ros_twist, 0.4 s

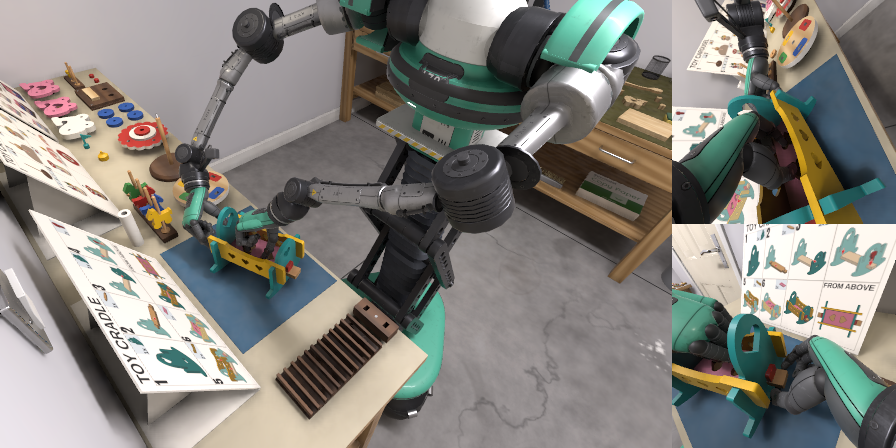R 454 -256 45, -23 67 -70, 95 33 0, 20, tips 15 22 124, 15 72 125, 6 43 73, -10 39 64, -21 38 57. L 422 -159 67, 25 9 -96, -34 94 -1, 18, tips 15 -24 124, 15 -70 126, 7 -44 74, -10 -40 66, -22 -39 60. Base. Camera 721 341 747, -52 -46 -72, -71 71 6

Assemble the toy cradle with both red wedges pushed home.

right_twist: {linear: {x: 0.002, y: -0.009, z: 0.003}, angular: {x: 0.00, y: 0.00, z: 0.00}}
right_gripper: {position: 0.021}
right_thumb: {thumb_x: 0.000, thumb_y: 0.000, thumb_z: 0.000}
right_index: {index_x: 0.000, index_y: 0.000, index_z: 0.000}
right_middle: {middle_x: 0.001, middle_y: 0.000, middle_z: 0.004}
right_ring: {ring_x: 0.000, ring_y: 0.002, ring_z: 0.003}
right_little: {little_x: -0.001, little_y: 0.002, little_z: 0.003}
left_twist: {linear: {x: -0.021, y: 0.008, z: 0.158}, angular: {x: 0.00, y: 0.00, z: 0.00}}
left_gripper: {position: 0.018}
left_thumb: {thumb_x: 0.000, thumb_y: 0.000, thumb_z: 0.000}
left_index: {index_x: 0.000, index_y: 0.000, index_z: 0.000}
left_middle: {middle_x: 0.000, middle_y: 0.000, middle_z: 0.000}
left_ring: {ring_x: 0.000, ring_y: 0.000, ring_z: 0.000}
left_little: {little_x: 0.000, little_y: 0.000, little_z: 0.000}
cmd_vel: {linear: {x: 0.000, y: 0.000}, angular: {z: 0.000}}
